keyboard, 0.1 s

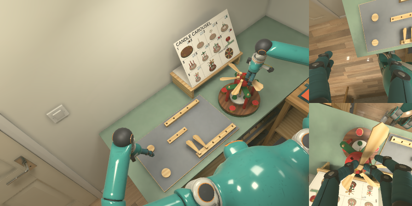R 367 1028 823, -3 99 10, -56 6 -83, 22, tips 0 -13 145, 12 41 146, -12 12 147. L -218 972 372, -1 100 0, 93 1 38, 126, tips 0 75 145, 12 -74 147, -12 -74 147. Base. Camera 1286, -12 82 56, 99 14 0

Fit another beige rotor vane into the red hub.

R> s1 x15
